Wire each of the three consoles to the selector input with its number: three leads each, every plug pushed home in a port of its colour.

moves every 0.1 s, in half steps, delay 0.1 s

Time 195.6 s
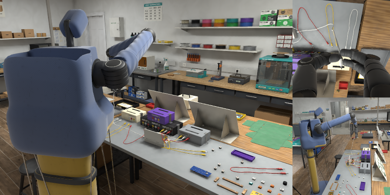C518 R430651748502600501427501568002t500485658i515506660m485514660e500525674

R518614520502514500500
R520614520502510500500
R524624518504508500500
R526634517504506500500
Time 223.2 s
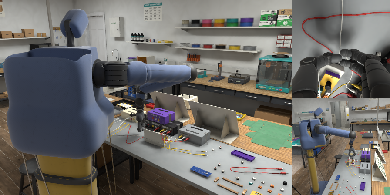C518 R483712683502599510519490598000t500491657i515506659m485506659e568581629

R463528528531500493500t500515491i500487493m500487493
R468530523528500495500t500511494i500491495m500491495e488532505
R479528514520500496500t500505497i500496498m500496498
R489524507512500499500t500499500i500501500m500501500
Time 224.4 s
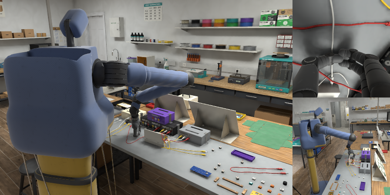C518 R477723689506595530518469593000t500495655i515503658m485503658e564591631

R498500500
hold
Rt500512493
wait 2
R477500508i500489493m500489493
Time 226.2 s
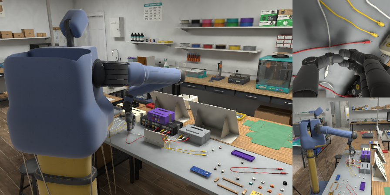C518 R463715703506595531518469593000t500495656i515502658m485502658e552587646

Rt500498502i500503501m500503501
Rt500498501
hold
Rt500497501i500502500m500502500
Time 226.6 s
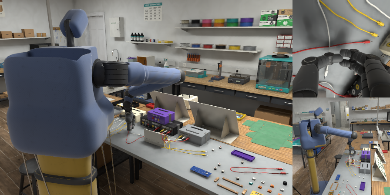C518 R463715703506595531518469593000t500492657i515506660m485506659e552588646

Rt500498501
Ri500501500m500501500
hold
R496488496494504501500t500499500i500501500m500501500
R491476493488510501500t500494501i500506501m500506501
R485476489477518506500t500490501i500510500m500510500
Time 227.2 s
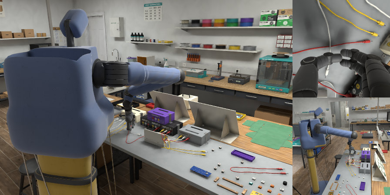C518 R462713702506596526522473594000t500490658i515508660m485508660e551586647

R480484486465528512500t500491501i500510500m500510500
R480494486465528512500e479524512
R485506489473522509500e487560495
R491508491482512506500e497562486
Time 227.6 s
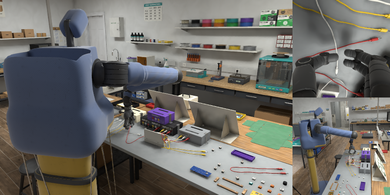C518 R459712699501600503540497591014t500481659i515518660m485518660e547592649

Re501532490
hold
hold
R517508490
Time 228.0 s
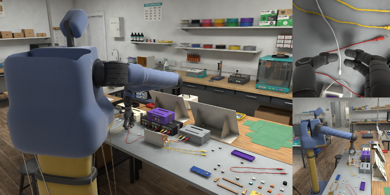C518 R458713699500600500542500591015t500481659i515518660m485518660e547595648

R540516480500502498500
R557522470
R563524468
R557528470500502500500e544504453
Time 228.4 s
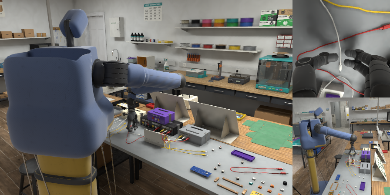C518 R470718693501600500542500591015t500481659i515518660m485518660e555597639

R544530475
R525528485
R506524495
R500512498
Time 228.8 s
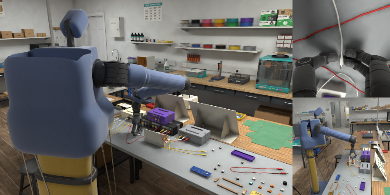C518 R476725690500600499543500590014t500481658i515518660m485518660e559599635

hold
Ri500500501m500500501
R500502498
Rt500499501
R502500496
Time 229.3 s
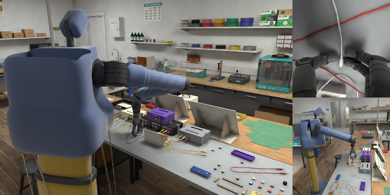C518 R476725691500600500543500590014t500481658i515517660m485517660e559599635

R504500496
hold
R500500496i500501501
Rt500505500i500496500m500495500
Ri500495500
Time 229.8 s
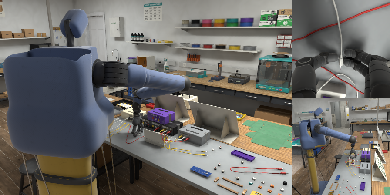C518 R477725690500600500543500590014t500481658i515517660m485517660e559599634

hold
Rt500499500i500495500m500500501
Ri500495500m500501500
hold
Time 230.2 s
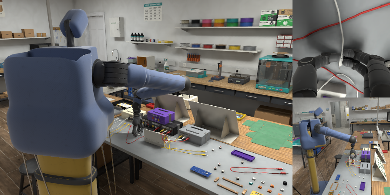C518 R477725690500600500543500590006t500484658i515512660m485514660e559599634

Ri500495500
Ri500495500
hold
Ri500495500
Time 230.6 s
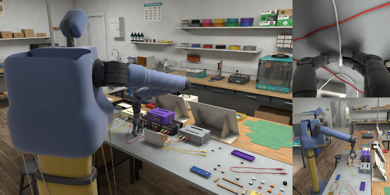C518 R477725690500600500543500590005t500483658i515507660m485514660e559599634

Rt500502500i500500499m500499500
Rt500504499i500499499m500498499
R498496498m500497499
R498490498
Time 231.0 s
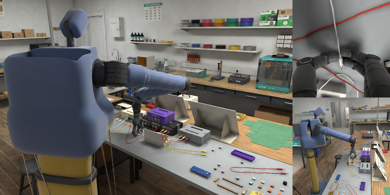C518 R477725690500600500543500590004t500484658i515506659m485515660e559599634

R498484498
R500480498i500499500m500498500
R498480498
R498478498t500502499m500498499
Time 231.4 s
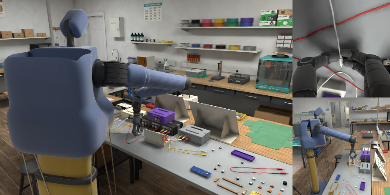C518 R477722690500600500543500590003t500485658i515506660m485515660e560598634

R498482498
R498490498
hold
hold
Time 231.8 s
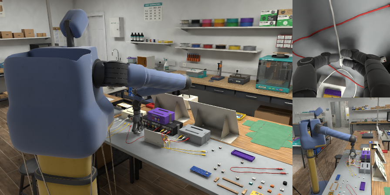C518 R477719690500600500543500590003t500485658i515507660m485515660e561597634

R504476502500496500500
R512458503498486500500
R527454507492464501500e508460503
R542464514486442499500e499456514
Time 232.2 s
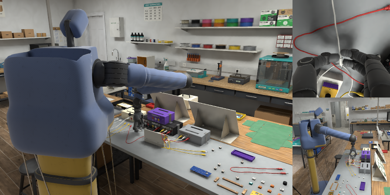C518 R481713691500600497530503595003t500485658i515507660m485515660e562591634

R548474517483430496500
R548486517483426494500
R548496519483426492500i500498499m500497499
R550504519485428489500t500503499e468472541
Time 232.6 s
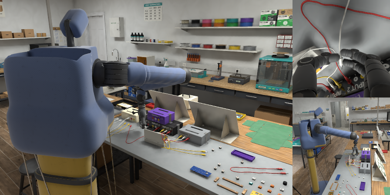C518 R492710695508599487477515596003t500485658i515507660m485515660e559585639

R552516521487430487500i500497499e459450552
R555524525491434487500e455438555
R542530522495456490500e464462540
R528530515497480494500m500496498e478500520
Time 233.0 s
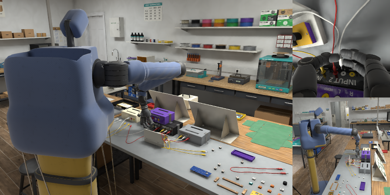C518 R504716700522597486438525575003t500485658i515506660m485514661e551574649

R515518507
hold
hold
Rt500502499i500498499m500497499
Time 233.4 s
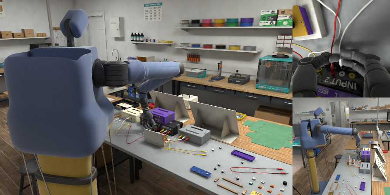C518 R506718701523596486437526573002t500485658i515506660m485514660e550575650

R496498500
hold
R502496502500500502500
R509494509494502505500
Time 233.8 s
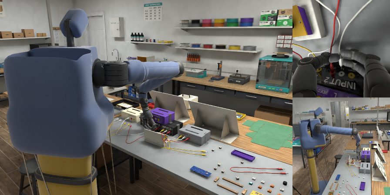C518 R506718702523596486437525573003t500485659i515506660m485514661e550575650

R511494513495502507500
R507496511496500504500
R507496505
R503496506
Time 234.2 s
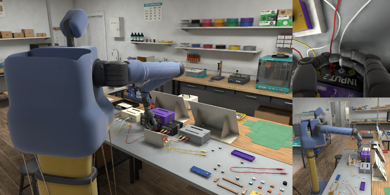C518 R509718704519597483436526573003t500485659i515506660m485514661e550575650

R503496506
R503496506
R502498502
R500498500
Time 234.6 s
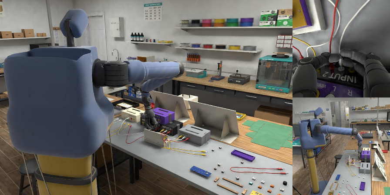C518 R510718705519597483436526573003t500485659i515506660m485514661e550576650

hold
hold
R498496500t500503498
R500496500t500507497i500494497m500494497
R502496502t500512493i500491494m500490494
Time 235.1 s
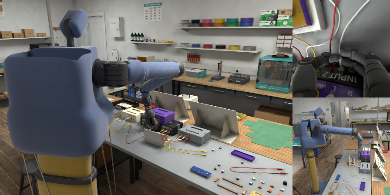C518 R510718706519597483436526573003t500485658i515506660m485514661e550576650

R502496504t500516490i500487492m500486492
R505496506t500516490i500487492m500485492
R507498509
R509498511
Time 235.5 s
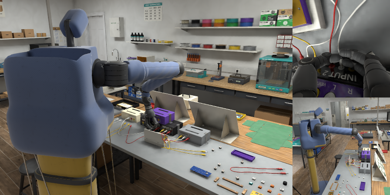C518 R511718706519597483436526573000t500487657i515504659m485513660e550576650

R511496511t500516490i500488492m500485492
R509496511
hold
R505496506
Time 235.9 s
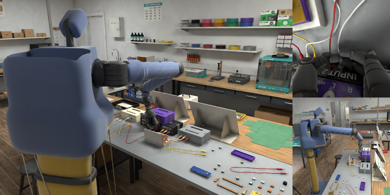C518 R511718707520597483435526572000t500487658i515504659m485513660e550576650

R502496502
R500496500
R498496500
hold
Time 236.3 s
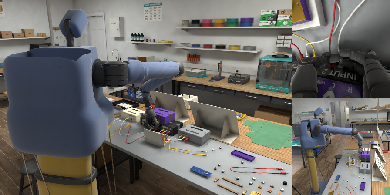C518 R511718707520597484435526572000t500487658i515504659m485513660e550576650

hold
R500496500
R502496500
R506494503
R509496507
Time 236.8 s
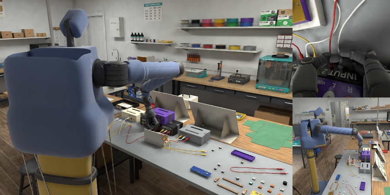C518 R511718707520597483435526572000t500487658i515504659m485513660e550576650

hold
hold
R504496504
R500496500
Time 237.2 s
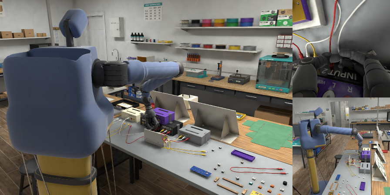C518 R511718707520597484435526572000t500487658i515504659m485513660e550576650

R500496498
R498496496
hold
hold
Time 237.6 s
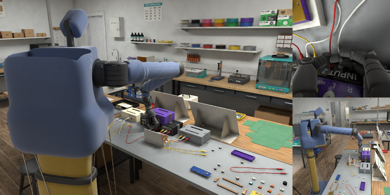C518 R511718707520597484435526572000t500487658i515504659m485513660e550576650

Rt500515490
Rt500509494i500496496m500491495
Rt500499499i500507499m500499498
Rt500494501i500514501m500504500
Rt500493501i500514501m500504500
Rt500494501m500504500
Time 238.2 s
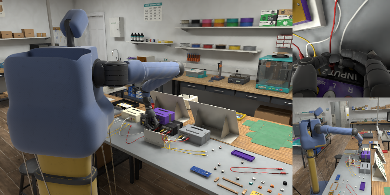C518 R511718707520597483436526572007t500484658i515512660m485515660e550576650

Rt500498500i500503500m500504500
hold
R496490500
R490476497502502502500
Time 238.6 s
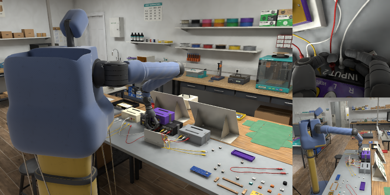C518 R511718706520597483436526572015t500480658i515518660m485518660e550576650

R481464488505502506500e520482484
R471458467514502517500e557478446
R467458451521502524500m500499500e585486411
R471462453523500524500m500498500e583494405
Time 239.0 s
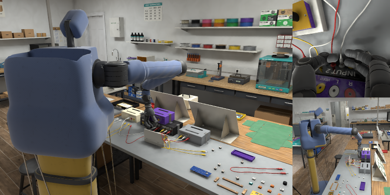C518 R507711702512599490435515575016t500481658i515518660m485520660e562571638

R476474462516500520500e563500423
R484484482507500513500
hold
hold
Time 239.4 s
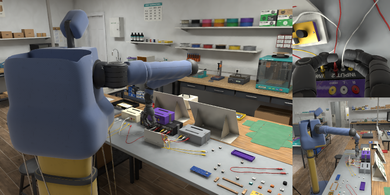C518 R502706696500600500434500575015t500480658i515518660m485518660e569570629

R498498498500500500500
hold
hold
hold
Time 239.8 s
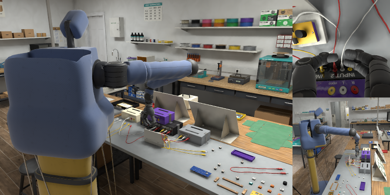C518 R503706697500600500434500575015t500480658i515518660m485518660e570570628

R483492514500498500500
R467486533500494500500
R449488555500490500500
R435494573500484500500
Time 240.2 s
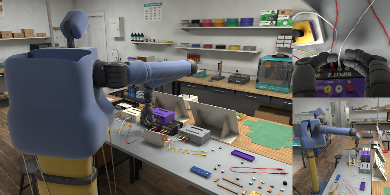C518 R498705702500600500432500573015t500480658i515518660m485518660e565570635

R428498580500480498500e429502577
R428502580500480498500e421500578
R428502580502480500500e423508572
R428504580502478500500e418510569
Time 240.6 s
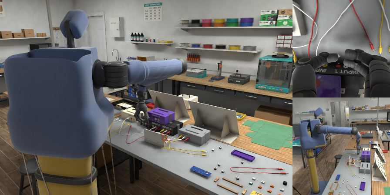C518 R483705720500600499422501563015t500480658i515518660m485518660e548570652

R430508579502478500500e416512565
R428504582502480500500
R429512577502480500500
R431508575502482500500
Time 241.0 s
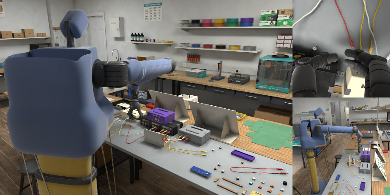C518 R467708738500600499413500549015t500480658i515518660m485518660e528573666

R446510558502488500500
R462510540504492500500
R482504518
hold
